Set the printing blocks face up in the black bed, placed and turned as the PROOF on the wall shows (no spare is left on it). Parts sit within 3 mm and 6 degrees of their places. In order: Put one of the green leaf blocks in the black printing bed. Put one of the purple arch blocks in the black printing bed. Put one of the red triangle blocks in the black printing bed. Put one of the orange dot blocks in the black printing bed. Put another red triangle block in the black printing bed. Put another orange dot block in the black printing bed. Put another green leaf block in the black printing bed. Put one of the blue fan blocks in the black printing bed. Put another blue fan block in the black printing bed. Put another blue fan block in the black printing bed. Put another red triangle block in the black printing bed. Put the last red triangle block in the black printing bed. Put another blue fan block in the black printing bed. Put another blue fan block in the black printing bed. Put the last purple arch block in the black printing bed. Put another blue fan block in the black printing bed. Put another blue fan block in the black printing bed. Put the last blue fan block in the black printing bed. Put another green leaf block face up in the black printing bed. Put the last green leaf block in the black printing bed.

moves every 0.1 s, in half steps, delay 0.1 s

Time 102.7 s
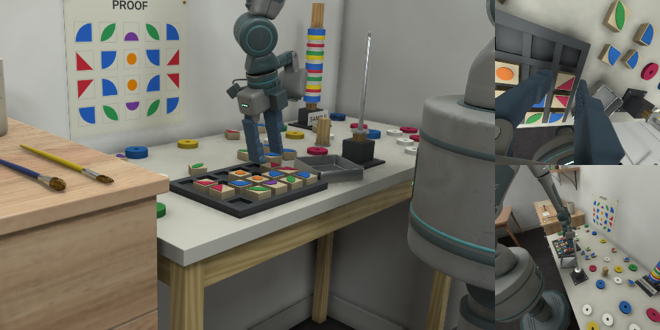C516 R516569535521596521568470567042e543421506

R508482570500512500500
R510496590500518500500
R510506590500520500500
R509514576500518500500
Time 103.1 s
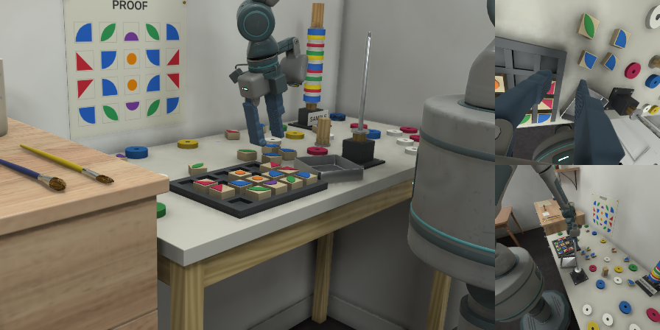C516 R517566548522596519574471561042e545422513

R508522551501514502500
R507532526503508501500
R502528508503504501500
R500516500
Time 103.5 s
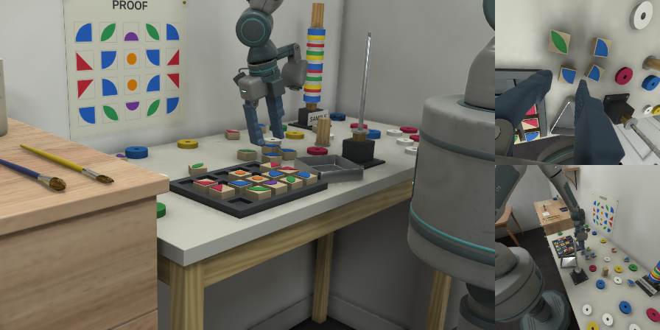C516 R519571560524596516580471553042e544429523

hold
R502496499500500500500
R502496499
hold
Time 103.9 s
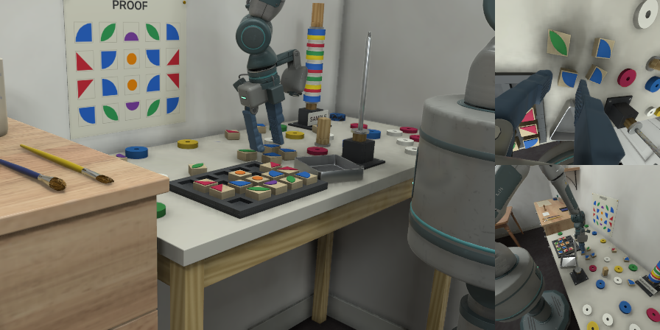C516 R519572560524596517580471552042e544429523

R503506501
R507518503500498500500
R509528504
R509528504
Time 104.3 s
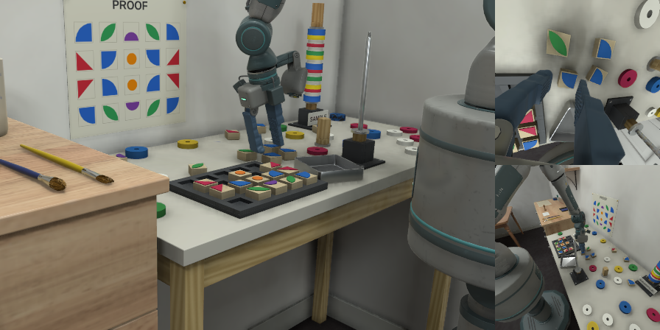C516 R519574560524596517580471553042e543430523

R507522503
R507512503
R505506501
hold
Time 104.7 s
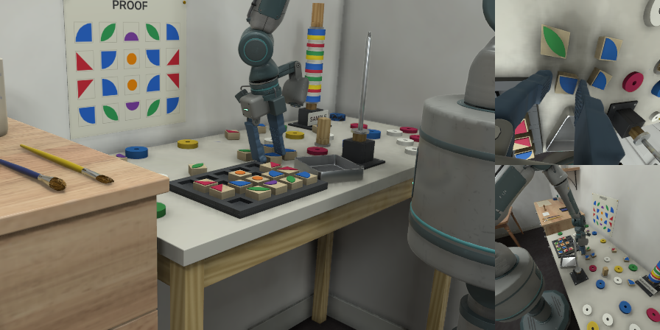C516 R520579561524596517580471553042e541434525

hold
R499496498500500500460
R502496499500500500460
R502498499500500500460
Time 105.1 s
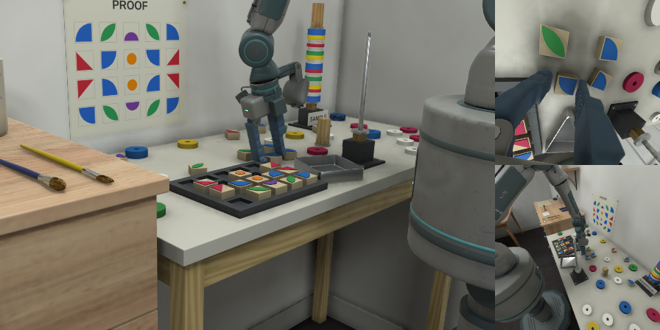C516 R520579561524596517580471553042e541434526

hold
R502498499500500500490
R502498499500500500490
R502494499500500500490
R502476499
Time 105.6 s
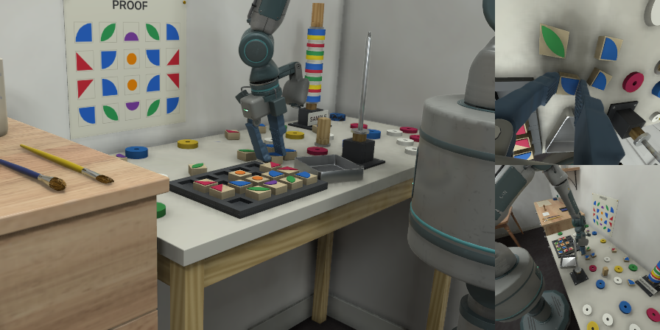C516 R521580561524596517580471553031e541434526

R501454497
R498434485
R491428466500498500500
R483440433500494500500
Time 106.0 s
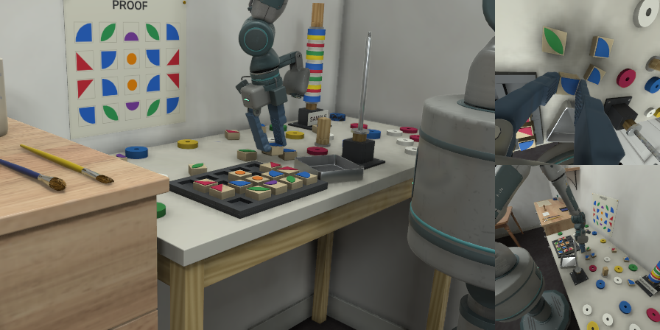C516 R520572560524596517580471553031e545428523

R478460406500492500500
R474478389500492500500
R472486386500492500500
R473494383497494499500
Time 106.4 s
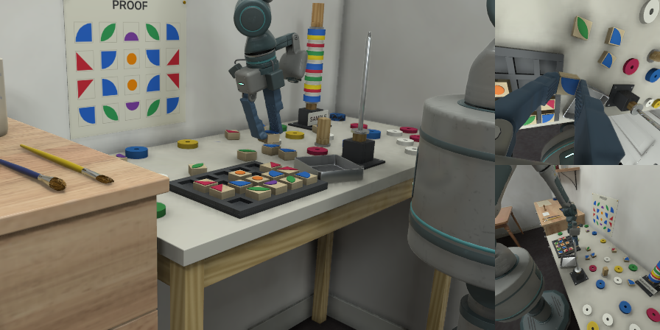C516 R515563540523596519577470557031e545420506

R474496385497494499500
R472498386498492501500
R472500386498492501500
R473504383498492501500
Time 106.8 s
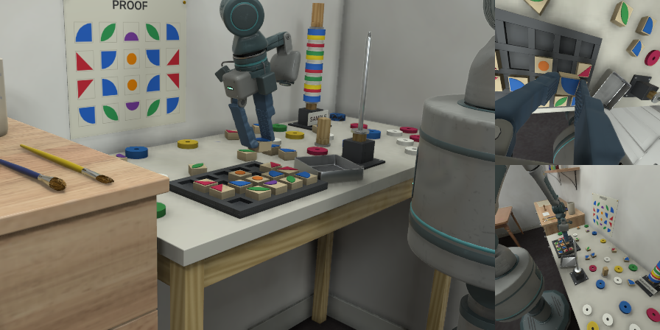C516 R510562520522595520574470561031e542419495

R474508385497492499500
R473514387498492501500
R474522396498494501500
R483532422498496501500
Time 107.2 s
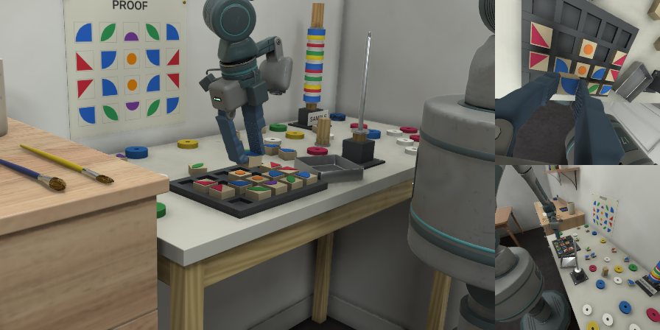C516 R504564496521595521570470565031e538421481

R491536454497496499500
R498526482
R500508496498500501500
hold
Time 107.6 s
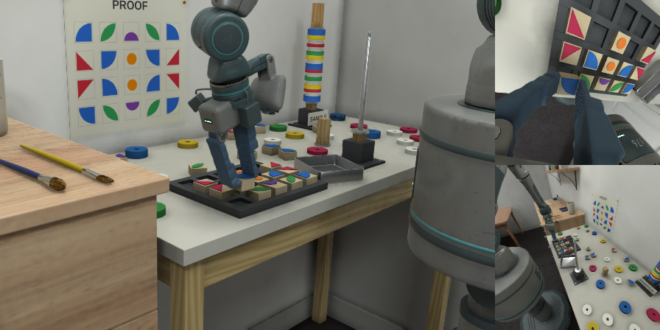C516 R501570485521595521568470567031e534426474

hold
R500512500
R500526500500502500500
R501532502
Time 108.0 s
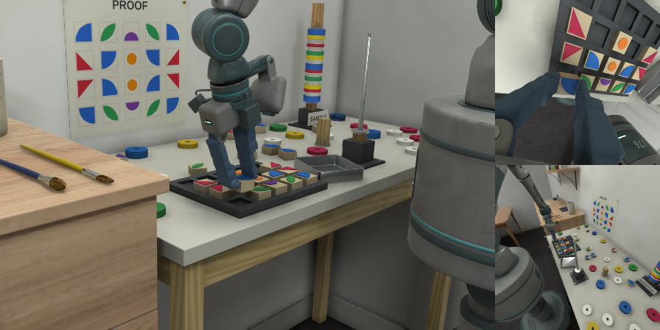C516 R501571485520596521568471567031e533427474

R503526501
R503516501
R503510501
R500506500
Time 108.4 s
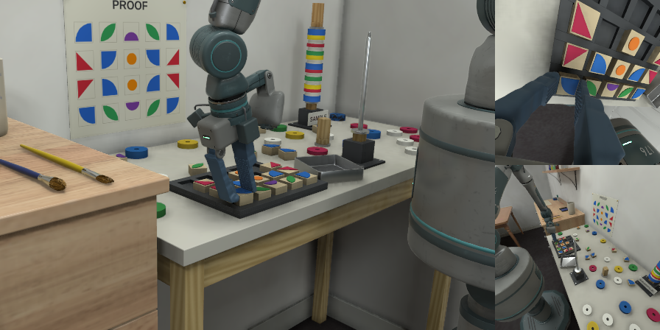C516 R501577485521596521569470566031e530431474

hold
hold
hold
R502498499499502503510
R502498499499502503506
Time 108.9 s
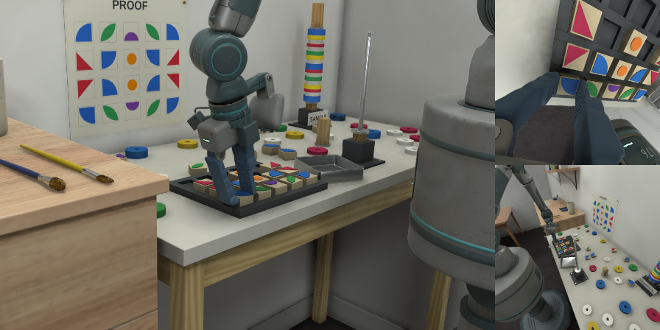C516 R500578485521596521569470566031e529432474

hold
R502498499500500500500
hold
hold
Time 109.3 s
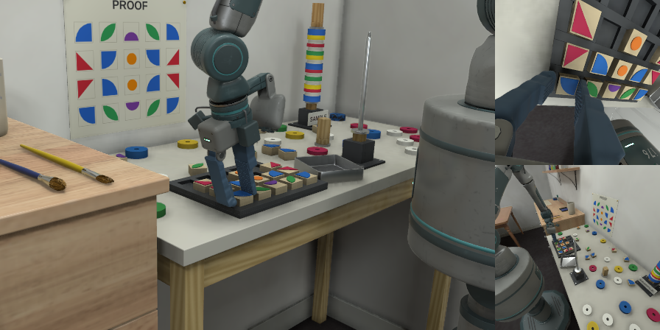C516 R501578485521596521569471566037e529432474

R502488499
R502468499
R502450503500500500505
R505444509
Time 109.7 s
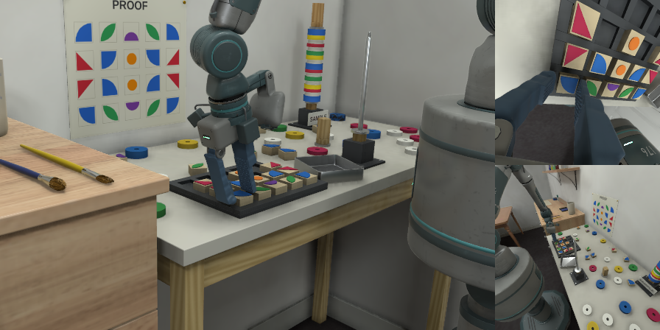C516 R500574484520596521569471566037e532428474

R512452528500502500500
R520462556500504500500
R529474583500508500500
R534482599500510500500
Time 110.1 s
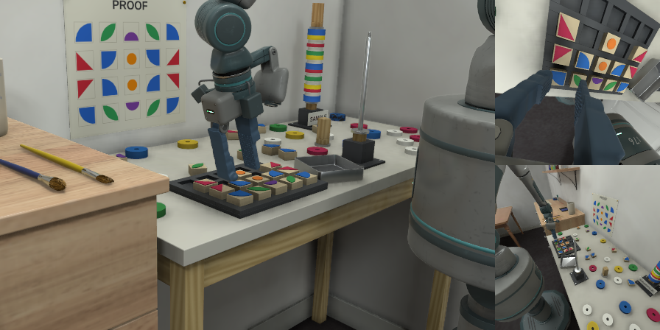C516 R503565492521596520570471565042e538421481

R536488605500512500500
R536492605500512500500
R536494605502512499500
R537494606502512499500
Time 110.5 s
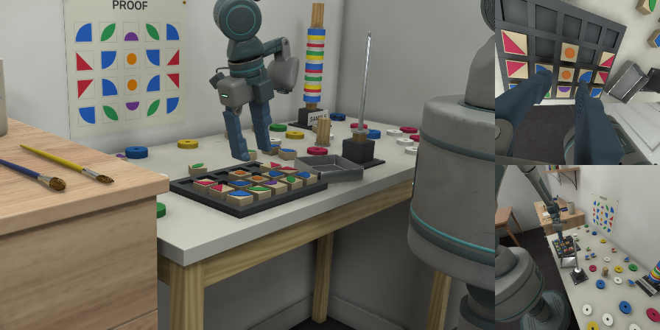C516 R509564511522596518575472560042e541419491

R537496606502514499500
R537498606503512501500
R537500606503512501500
R537502606502512499500
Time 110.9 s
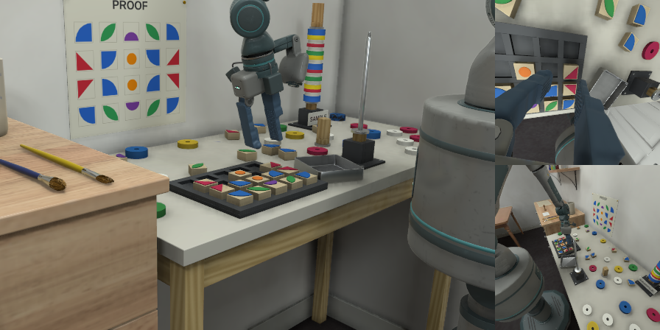C516 R517563535524596516581471552042e545420509

R536504605502512499500
R536508605502512499500
R535514603503512501500
R534520601503512501500
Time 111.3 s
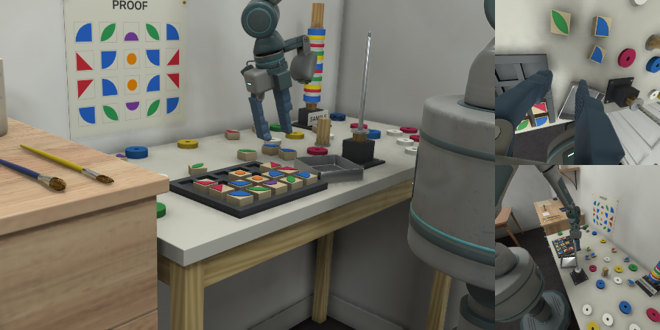C516 R524565557526596513585471544042e549423522

R528528581502510499500
R518534552502506499500
R507530524
R501514506
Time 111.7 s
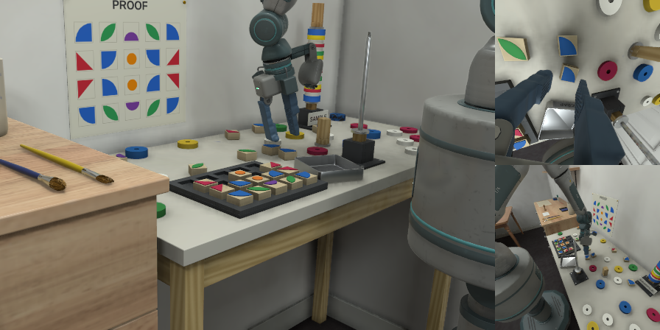C516 R529570571527596512587471539042e550428531

R500500500501500502500
hold
hold
R504512500
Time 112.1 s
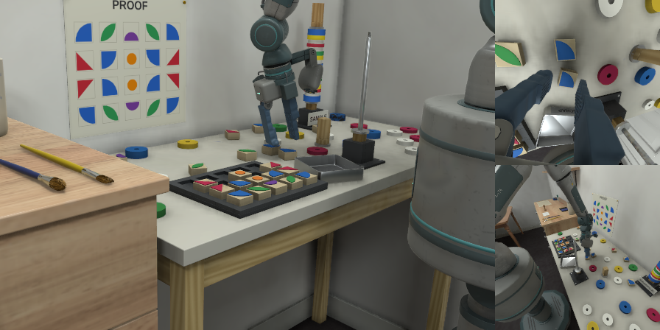C516 R529572572526596512588471539042e550430532

R508526502
R511532503500502500500
R508526502
R507516500
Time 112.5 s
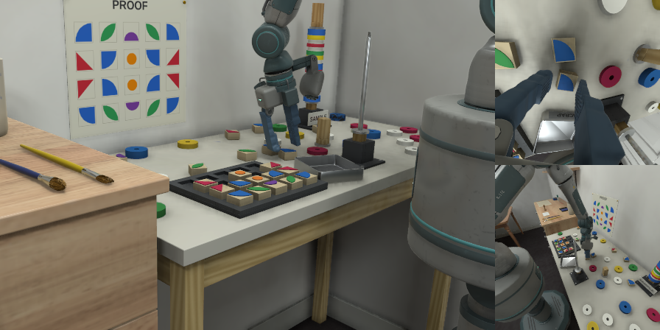C516 R531578573526596512588471538042e548434535

R504508500
hold
hold
R501498497500500500460
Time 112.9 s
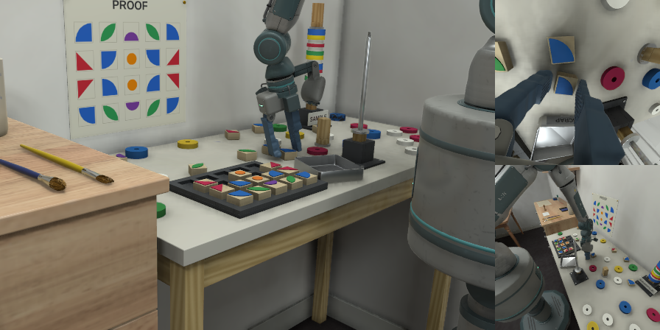C516 R531580573526596512588471538042e548435535

R501498497500500500460
R501498497500500500460
R502498499500500500467
R502494499
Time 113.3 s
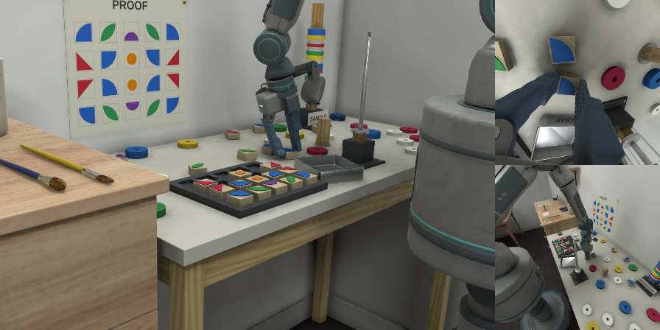C516 R531580573527596512588471538031e548435535

R502476499
R499456498
R493436488500504500500
R489430474502510499500
